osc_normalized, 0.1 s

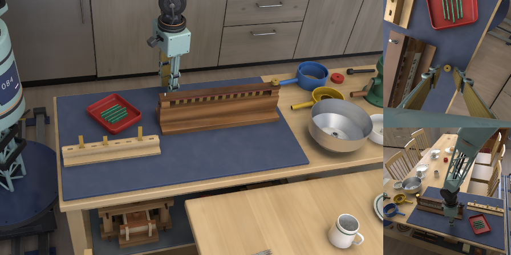R 675 156 78, 0 0 -100, -69 72 0, 44. Base. Camera 1019 -1042 1081, -14 70 -69, 96 27 8

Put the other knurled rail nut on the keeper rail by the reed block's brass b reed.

[0.001, 0.000, -0.062, 0.000, 0.000, 0.000, 0.51, 0.000, 0.000, 0.000]
